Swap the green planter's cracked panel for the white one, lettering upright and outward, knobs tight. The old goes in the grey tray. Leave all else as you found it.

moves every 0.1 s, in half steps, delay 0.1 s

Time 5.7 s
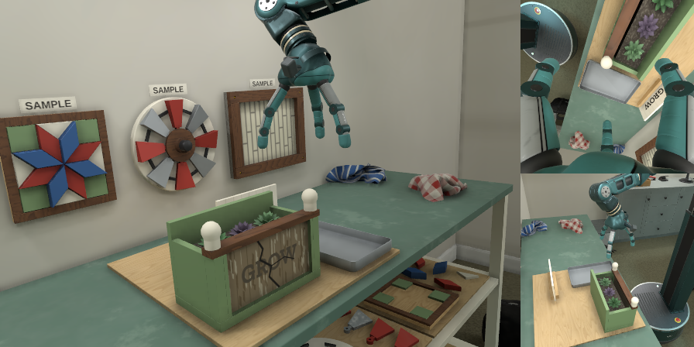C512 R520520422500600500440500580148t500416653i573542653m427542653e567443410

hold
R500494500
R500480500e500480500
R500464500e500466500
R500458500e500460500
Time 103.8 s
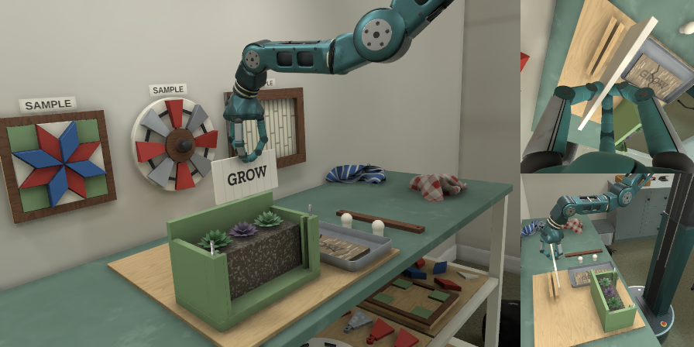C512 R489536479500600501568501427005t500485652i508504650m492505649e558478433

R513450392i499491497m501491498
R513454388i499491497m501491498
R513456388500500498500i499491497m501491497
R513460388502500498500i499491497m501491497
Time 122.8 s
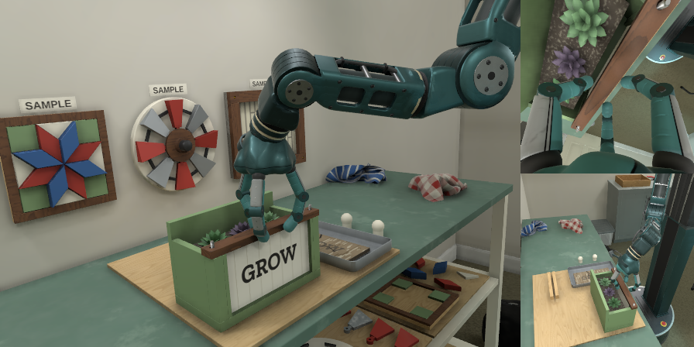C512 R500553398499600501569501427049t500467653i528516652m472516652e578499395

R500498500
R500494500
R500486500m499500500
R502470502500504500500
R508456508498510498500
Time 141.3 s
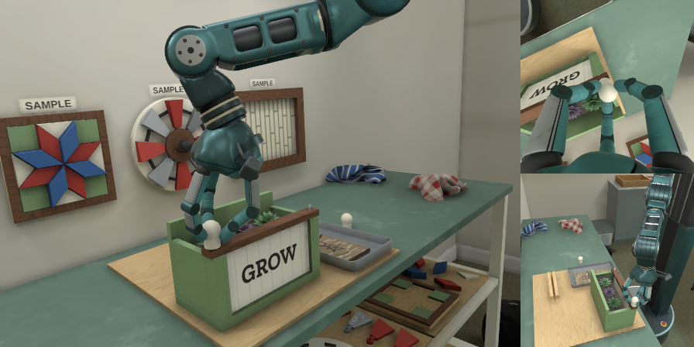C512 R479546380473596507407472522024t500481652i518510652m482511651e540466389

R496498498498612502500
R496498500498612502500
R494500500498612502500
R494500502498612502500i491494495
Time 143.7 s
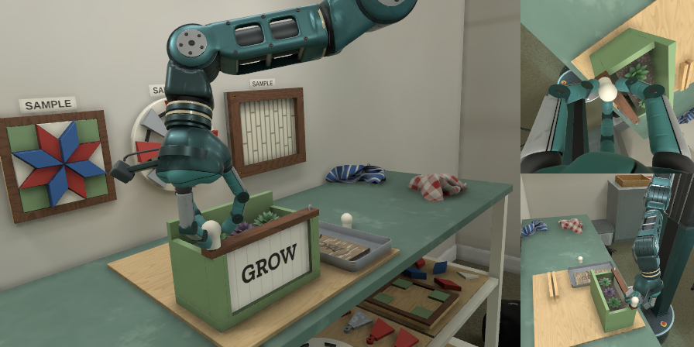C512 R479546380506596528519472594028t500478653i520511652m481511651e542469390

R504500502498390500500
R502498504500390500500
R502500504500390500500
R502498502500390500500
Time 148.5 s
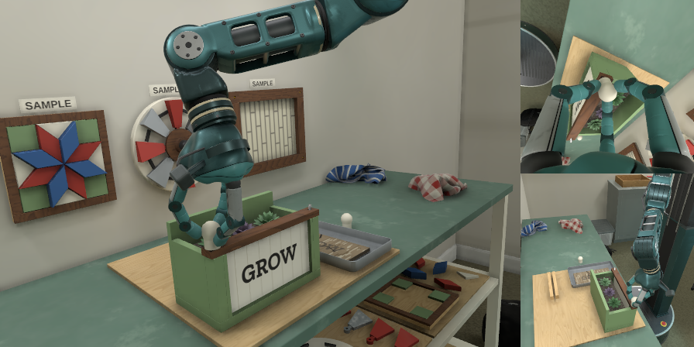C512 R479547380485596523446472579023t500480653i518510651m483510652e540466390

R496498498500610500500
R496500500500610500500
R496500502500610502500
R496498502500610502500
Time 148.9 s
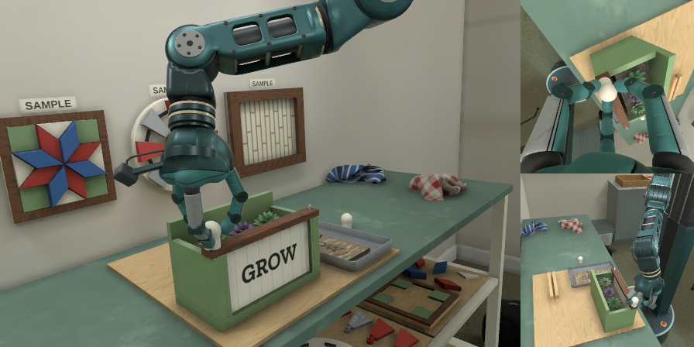C512 R478547380507596527522472593023t500480653i518510651m483510652e541467390

R496498504500610502500
R498500504500610500500
R498500504500604500500
R500498502500564502500
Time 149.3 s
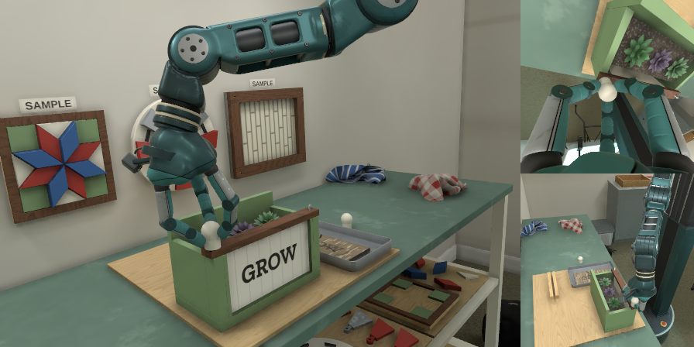C512 R478547380525596513584472547023t500480653i518510651m483510652e542469390

R500498500500522502500
hold
Rt500507497i495497498m505496498
Rm506496498
Rm506496498
Rm506495497
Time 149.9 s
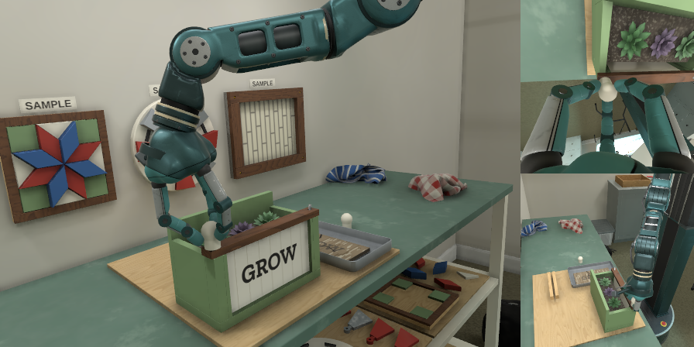C512 R478547380526596509591473530024t500480653i518511651m483510652e543470390

R502498502
hold
hold
R502498500500492500500t500506498i495497498m505496498
R502498500500476500500t500502499i498499499m502499499
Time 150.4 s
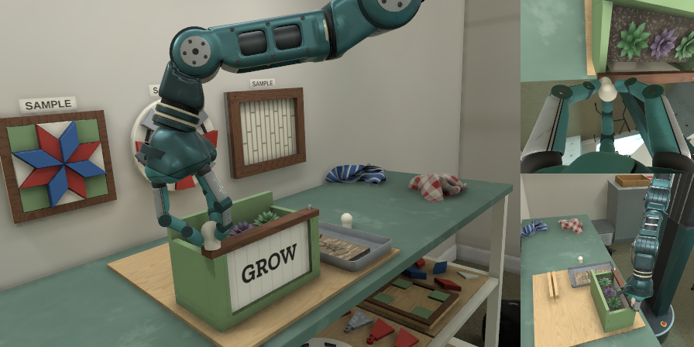C512 R478547380526596509591473531024t500480653i518511651m483510652e543470390

R504498500500440500500t500499500i501500500m499500500
R504498498500408500500t500499500i501501500m499501500
R504500498500392500500t500499500i502501500m498501500
R504500498500388500500t500499499i502501500m498501500
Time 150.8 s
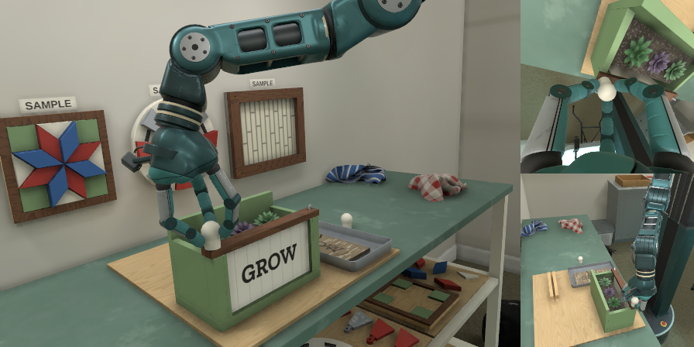C512 R478546380520596519571473565027t500478653i519511651m482510652e543470390

R504500498500388500500i502501500
R504498500500390500500i501500500
R504498502500390500500t500498500
R502500502500390500500t500499500i500500501m499501500
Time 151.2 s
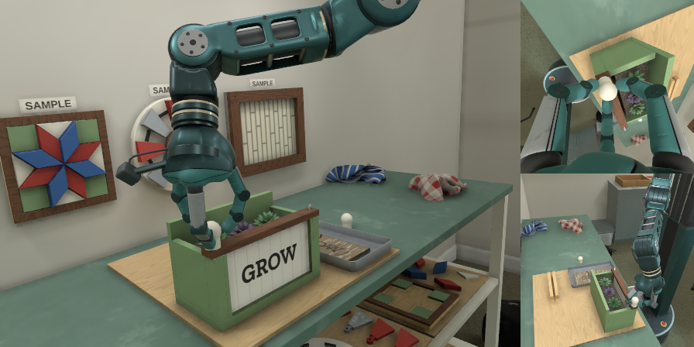C512 R479546380499596528499472596030t500477653i521512652m480511652e542469390

R502500502500390498500
R502498502500390498500
R502498504500388500500
R502500504500390500500
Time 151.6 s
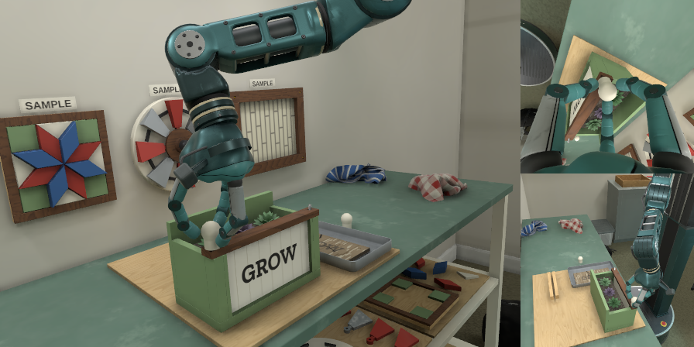C512 R479546380479596518428472564032t500476653i521512652m479512652e541467390

R502500504500390500500
R502498502500390500500
R502500502500390500500
R498500502500390500500
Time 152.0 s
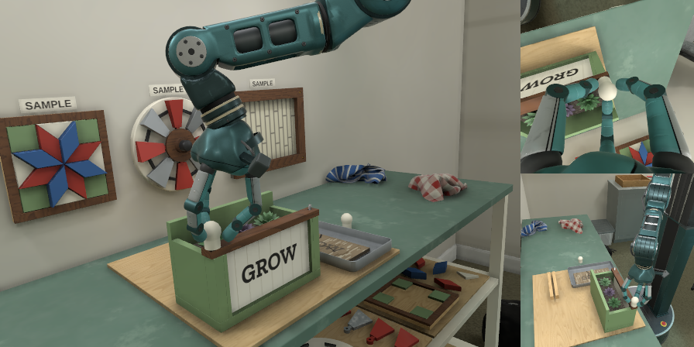C512 R479546381472596497405472490032t500476653i521512652m479512652e541467390

R498500502502390500500
R498498502502388500500
R498500500500388500500
R496500500500390500500
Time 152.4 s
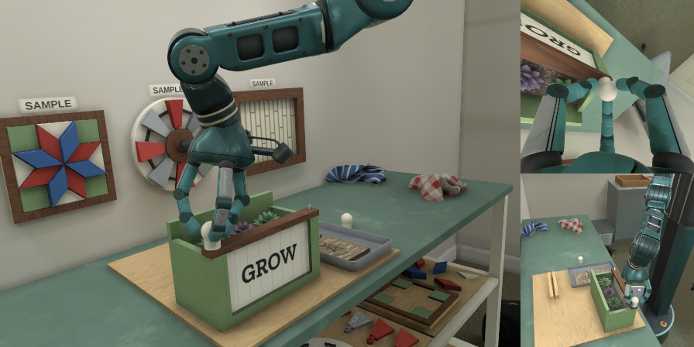C512 R479546381484596478444472422032t500476653i521512652m479512652e541467389

R496500500500390500500
R496500498500390500500
R496500498500390502500
R498500498500390502500
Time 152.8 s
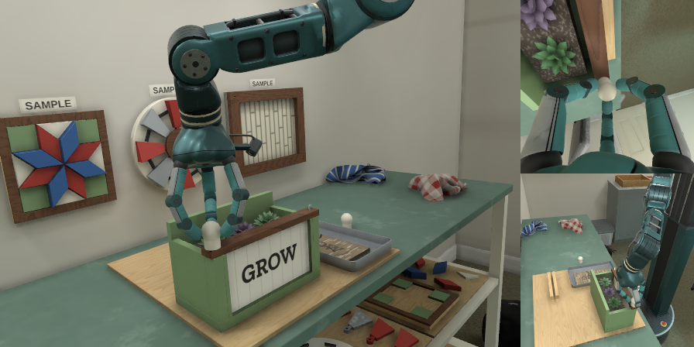C512 R478546381506596472520472406032t500476653i521512652m479512652e541468389

R500500498500390500500
R498500498502390500500
R498500496500390502500
R498500496500396502500
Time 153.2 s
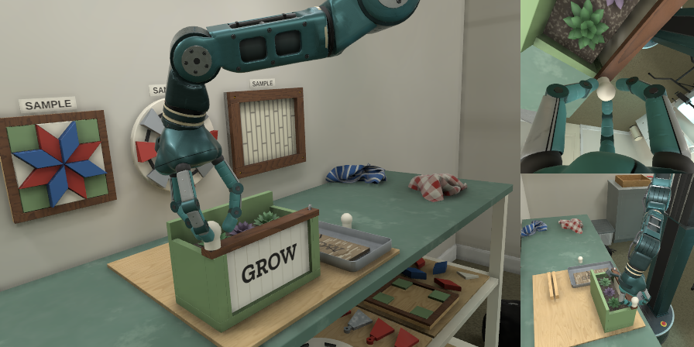C512 R478546381524596486583472452032t500476653i521512652m479512652e542469390

R498500500500436500500
R500500502500478500500
hold
hold
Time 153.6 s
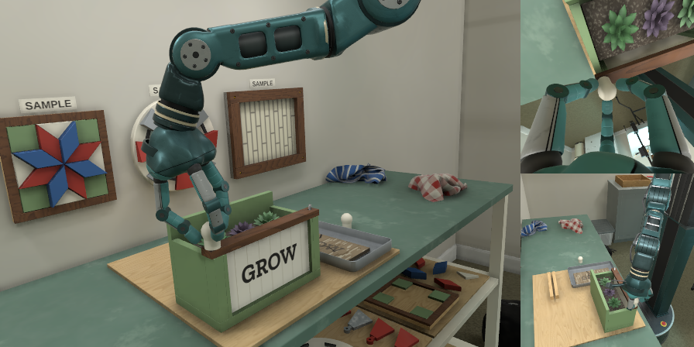C512 R478546380528596499596472497032t500476653i521512652m479512652e543470390

hold
hold
R502502500
hold
hold
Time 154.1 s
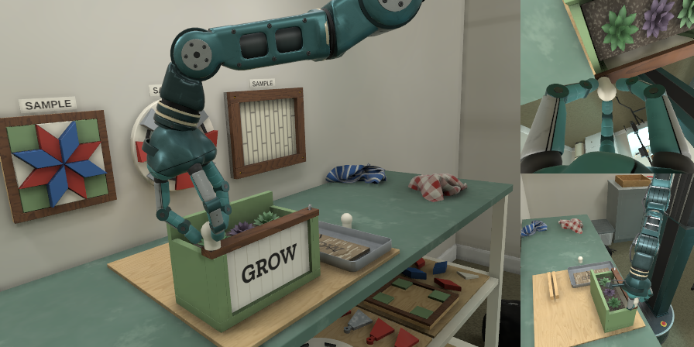C512 R478546381527596499596473497032t500476653i521512652m479512652e543470390

hold
R500500502500510500500t500505500i496497500m504498500
R500500502500524500500
R502500502500558500500t500505500i496497500
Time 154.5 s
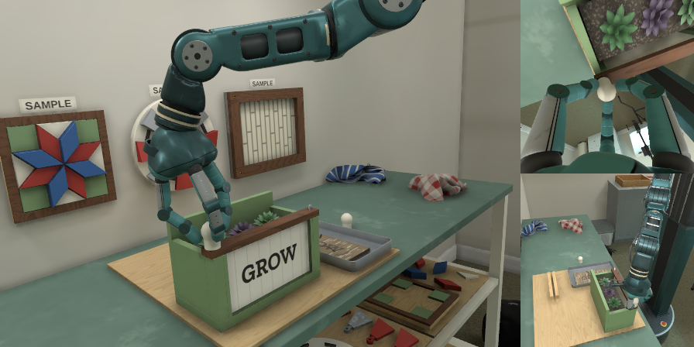C512 R478546381527596498596473491028t500477653i519511653m480511652e543470390

R504500504500592500500t500500499i495497500m501499500
R504500504500608500500t500505498i496498498m503498498
R504500504500612500500t500510496i490494495m510494495
R502500502500612500500t500515494i486492492m516490492
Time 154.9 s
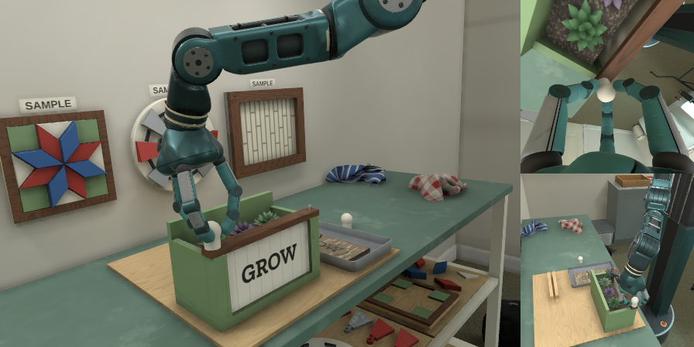C512 R479547381517596478562472426024t500479653i516509652m481511652e543470390

R502500500500610500500t500515493i485492491m517490491
R504498500500610500500t500514494m517490491
R504498500500610500500
R502498500500610498500i486492492
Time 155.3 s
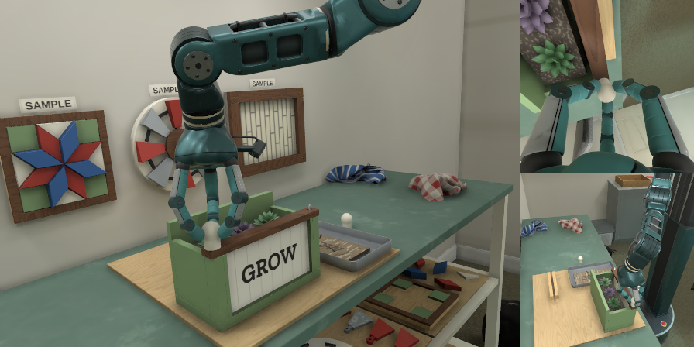C512 R479547381498596472497472404023t500480652i515509652m482510652e543470389

R502498500500610498500
R504498500500612500500
R504498500500612500500
R502498500498610500500
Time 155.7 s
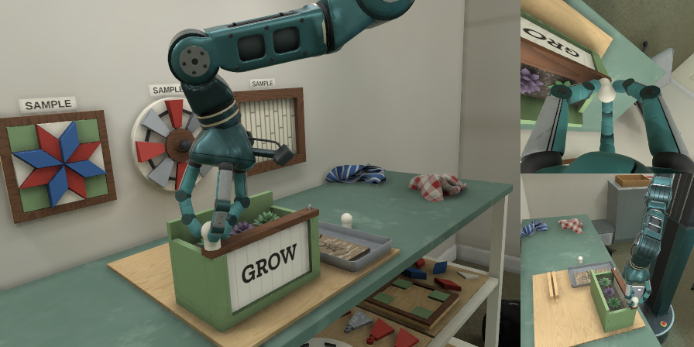C512 R479547380478596483427472438023t500480652i516509652m482510652e541468389

R502498500498610500500
R502498500498610500500
R502498500498612500500
R502498500498612500500
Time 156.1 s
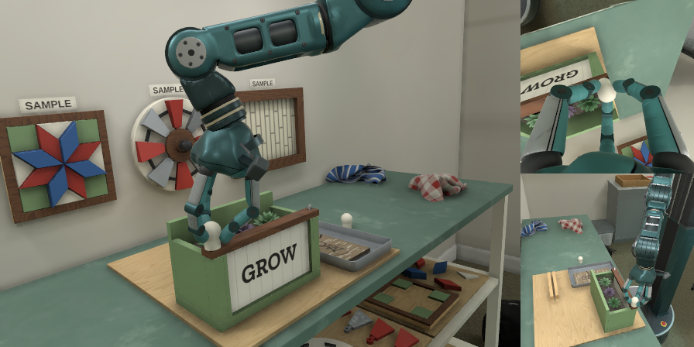C512 R479547380472596504405472512023t500480652i516509652m482510652e541467389

R500498500498612500500
R500498500498612500500
R500498500498612500500
R496498500498614502500i483491491m514491492
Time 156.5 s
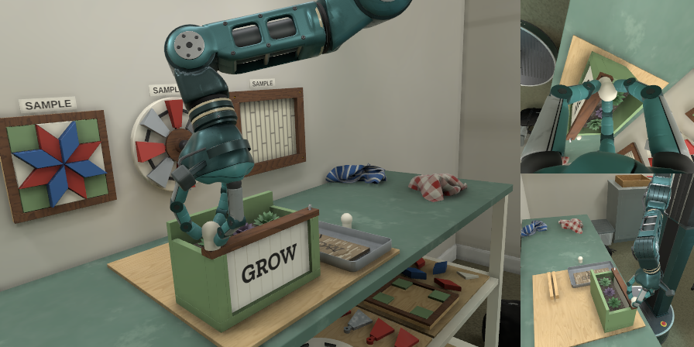C512 R479547380485596524445472578023t500480652i518510652m484509651e541467390

R496498500498614502500m513492493
R494500500498612502500
R492500502500612502500m510493495
R494502504500612502500
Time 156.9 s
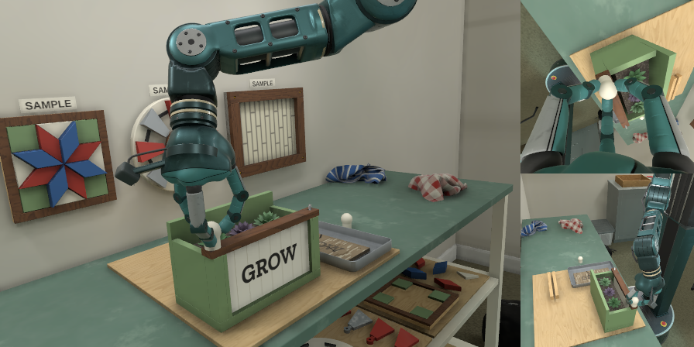C512 R479546380507596527521472594022t500480653i519511652m486508651e542469390

R494502506500614502500
R494502508500614504500
R496502508500606504500
R498502506500566502500i483489491
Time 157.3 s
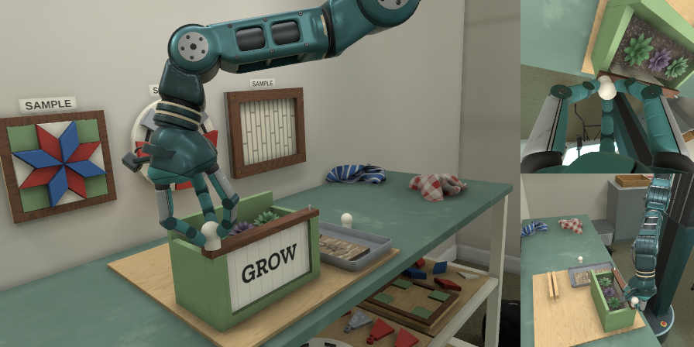C512 R479546380525596513583472547022t500479653i518510652m485509651e542470390

R500502504502524502500
Ri484490491m512493493
Ri485490492
R500502502500500500500t500511495i489492494m510494495
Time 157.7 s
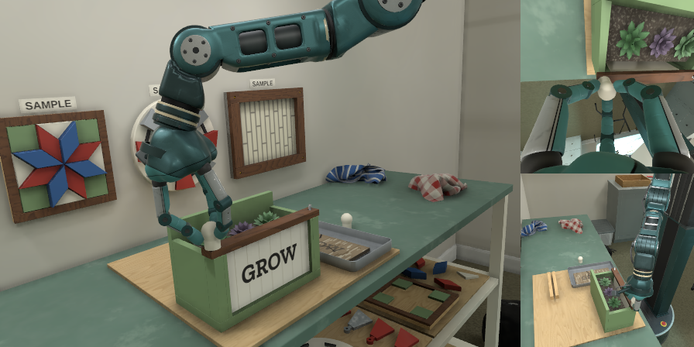C512 R478546380526596509591473530022t500479653i517510652m484509652e543470390

Rt500504499i496497499m503498499
Rt500499500i501500500m500500501
Rt500499500m499501500
Rt500498500i502501500m499501500
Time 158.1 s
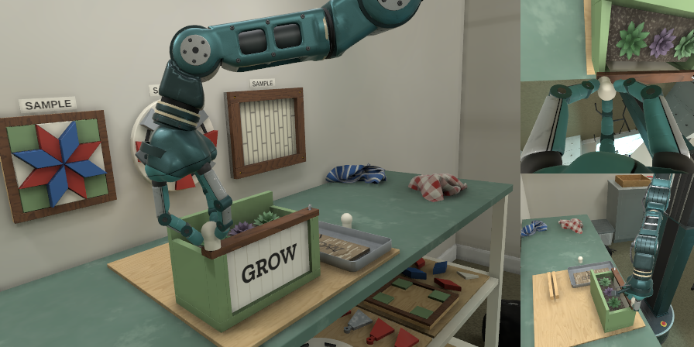C512 R478546380526596508591472530025t500477653i518510652m483510652e543470390

R500500500t500498500i502501500m498501500
Rt500495500i505503500m495503500
Rt500490499i510506500m489506500
hold
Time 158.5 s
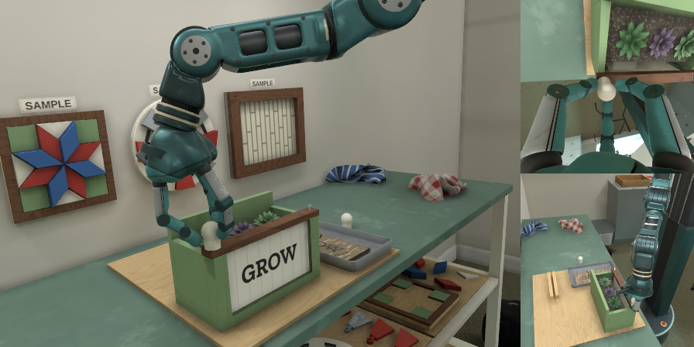C512 R478546381526596509591473530033t500474653i521512652m480512652e543470390

Rt500495499
hold
R500500500
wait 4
R500498500
R500494500
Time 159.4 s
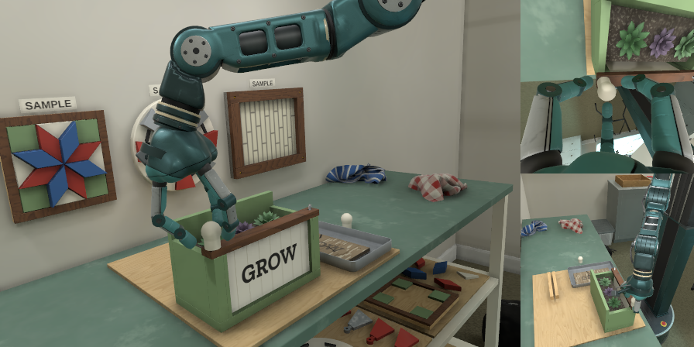C512 R478546380526596509591473530050t500467652i529517652m471517652e543470390

R500486500
R500468500
R504452504502496498500
R512438516508474492500
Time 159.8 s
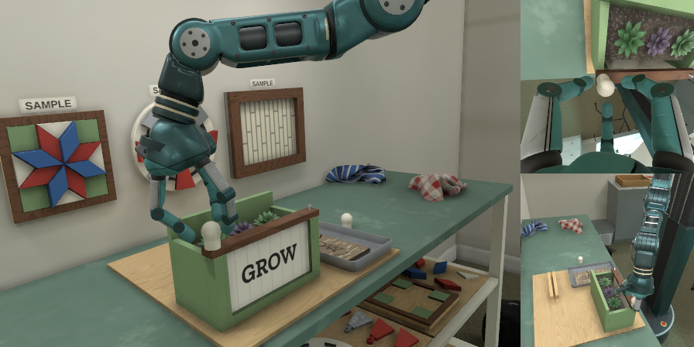C512 R478543380526596508591473530050t500467652i529517652m471517652e544472390

R524434534514448486500
R539456565516432484500
R557486589518424484500
R567506599518426488500
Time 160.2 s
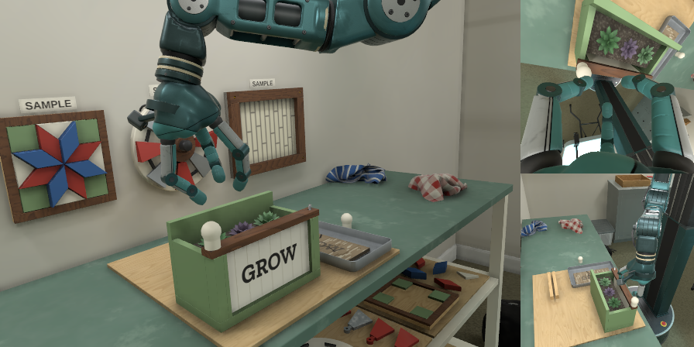C512 R483531389527593526574463555050t500467652i529517652m471517652e546475392

R569516601514430492500
R569522601512434496500
R569526599512436498500
R569532599512438498500
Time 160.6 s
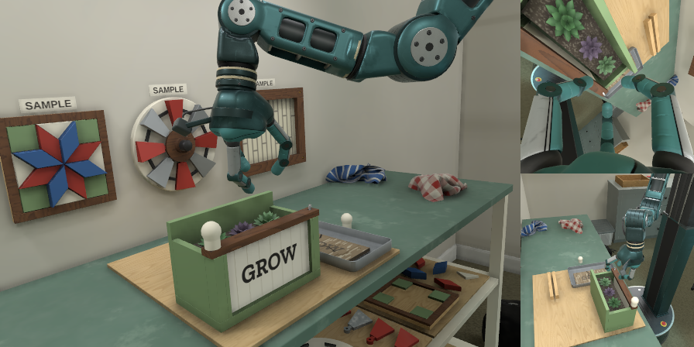C512 R497533411511587547535452580050t500467652i529517652m471517652e561490399

R567534597510440500500
R565536597508440500500
R565538597508440500500
R565542595506440500500
